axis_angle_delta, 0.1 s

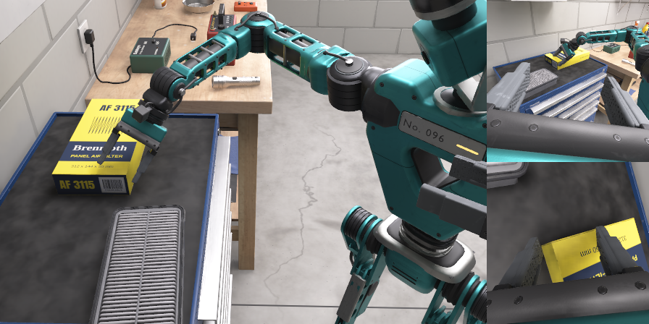R 452 -510 70, 69 -2 -72, 51 -69 51, 71. L 336 108 332, 9 -99 -7, -99 -7 -15, 94. Camera 823 258 698, -55 -57 -60, -72 69 0

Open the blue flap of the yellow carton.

right position: 0.6 0.1 -1.4; rotation: -0.06 0.48 -0.87 0.2
left position: 0.0 0.0 0.0
